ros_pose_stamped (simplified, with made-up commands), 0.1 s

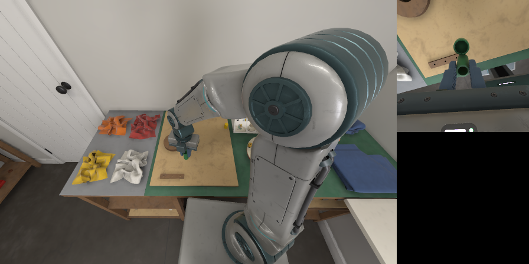R 327 248 170, 0 0 -100, -13 -99 0, 21. Base. Camera 0 158 717, 64 7 -77, 10 -99 0
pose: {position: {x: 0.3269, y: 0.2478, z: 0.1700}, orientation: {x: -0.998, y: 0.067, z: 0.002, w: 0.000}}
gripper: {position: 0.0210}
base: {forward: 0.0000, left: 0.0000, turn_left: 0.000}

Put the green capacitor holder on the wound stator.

pose: {position: {x: 0.3411, y: 0.2041, z: 0.1805}, orientation: {x: -0.989, y: 0.146, z: 0.001, w: 0.001}}
gripper: {position: 0.0151}
